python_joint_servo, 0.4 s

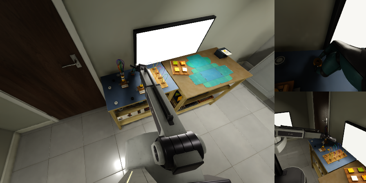R joints -6 75 185 18 -32 18, 818 154 79, 10 47 -88, 97 -23 -1, 9, tips 16 25 122, 15 65 123, 7 32 76, -8 29 69, -16 30 60. Torso joints 705. Base. Camera 24 166 892, 55 -4 -84, -8 -100 0
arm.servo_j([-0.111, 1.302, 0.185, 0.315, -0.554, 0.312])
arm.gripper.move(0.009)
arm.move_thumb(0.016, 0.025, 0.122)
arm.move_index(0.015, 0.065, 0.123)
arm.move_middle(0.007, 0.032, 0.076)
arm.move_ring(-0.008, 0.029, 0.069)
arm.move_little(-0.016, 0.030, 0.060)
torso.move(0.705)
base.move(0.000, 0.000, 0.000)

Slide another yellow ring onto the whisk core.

arm.servo_j([-0.028, 1.386, 0.108, 0.516, -0.741, -0.004])
arm.gripper.move(0.000)
arm.move_thumb(0.017, 0.041, 0.118)
arm.move_index(0.018, 0.049, 0.119)
arm.move_middle(0.007, 0.032, 0.072)
arm.move_ring(-0.008, 0.029, 0.064)
arm.move_little(-0.017, 0.031, 0.058)
